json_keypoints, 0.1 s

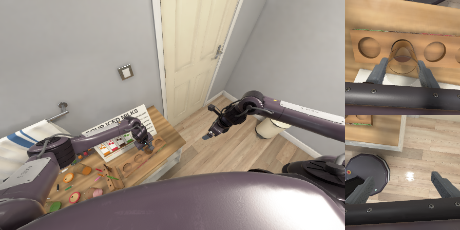R 388 -276 305, 20 16 -97, 64 -77 0, 110. L 436 111 109, 0 0 -100, -50 86 0, 56. Base. Camera 127 -15 886, 57 -10 -82, -18 -98 0
{"right": {"points": [364.3, -296.1, 421.4, 346.1, -226.6, 305.3, 429.7, -326.3, 305.4]}, "left": {"points": [436.1, 111.5, 228.7, 416.8, 144.3, 108.6, 455.2, 78.3, 108.7]}, "base": [0.0, 0.0, 0.000]}

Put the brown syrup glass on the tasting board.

{"right": {"points": [364.1, -295.7, 421.6, 345.9, -226.4, 305.4, 429.5, -326.0, 305.7]}, "left": {"points": [436.0, 112.1, 219.0, 418.7, 141.4, 99.0, 453.1, 82.4, 99.1]}, "base": [-0.1, 0.2, 0.000]}
